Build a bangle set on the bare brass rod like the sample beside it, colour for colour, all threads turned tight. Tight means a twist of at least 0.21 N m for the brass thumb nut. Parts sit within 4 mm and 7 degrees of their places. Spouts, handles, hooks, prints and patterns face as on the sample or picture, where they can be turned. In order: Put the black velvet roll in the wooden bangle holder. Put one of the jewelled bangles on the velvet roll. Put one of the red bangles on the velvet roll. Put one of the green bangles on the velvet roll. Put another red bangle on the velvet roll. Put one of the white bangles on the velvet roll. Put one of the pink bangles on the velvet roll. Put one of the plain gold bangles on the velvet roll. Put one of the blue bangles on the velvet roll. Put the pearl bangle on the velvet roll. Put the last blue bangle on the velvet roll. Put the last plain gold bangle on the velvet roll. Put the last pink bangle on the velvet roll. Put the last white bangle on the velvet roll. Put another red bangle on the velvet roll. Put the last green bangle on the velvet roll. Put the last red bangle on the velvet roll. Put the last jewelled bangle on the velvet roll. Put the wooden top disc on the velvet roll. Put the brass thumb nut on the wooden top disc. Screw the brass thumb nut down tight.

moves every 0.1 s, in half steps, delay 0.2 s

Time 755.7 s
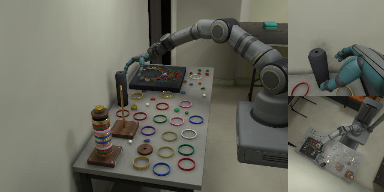C529 R480643569457569442420500560069t513498605i518581605m503580605e573586528

hold
hold
hold
hold
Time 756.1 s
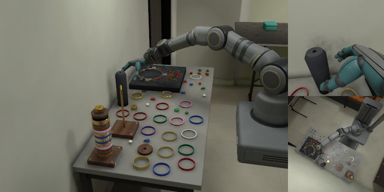C529 R478646569455567442421500561069t513498605i518581605m503580605e572590528

hold
R499498502
hold
R498498501
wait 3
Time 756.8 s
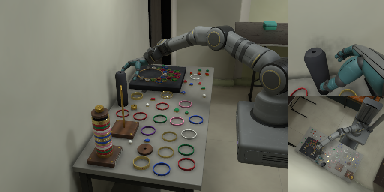C529 R477646569454567442421500561069t513498605i518581605m503580605e571590528

R491506487
R482512476
R473516463
R471518463t500503500i500497500m500497500
R476516468t500505500i500495500m500495500
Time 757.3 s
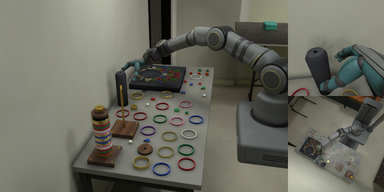C529 R475647567454567442421500561069t513498605i518581605m503580605e570590527

R482512476t500507500i500493500m500493500
R490506485498500499500t500510500i500489500m500490500
R494502492t500506500i500496500m500498500
R497500497t500501500m500499500
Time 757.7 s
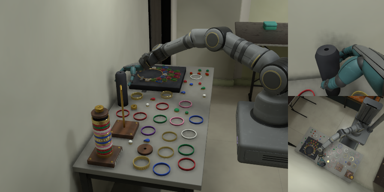C529 R471650561454567442421500561058t513504605i518575605m504575605e569590526

Rt500503500i500497500m500497500
Rt500508500i500493500
Rt501519498i500487499m500493499
Rt500500499i500499500m500499500
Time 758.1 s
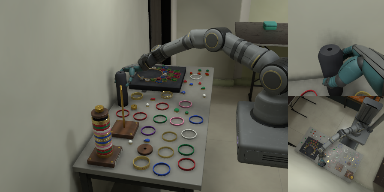C529 R471650560455567441421501561049t513509605i518570605m504571605e568591526

R502496501t501509499i500493499m500496499
R501482498500498500500t501518497i499488498m500493499
R502462494500494500500t501520497i499487498
R501430482500488500500t501518497
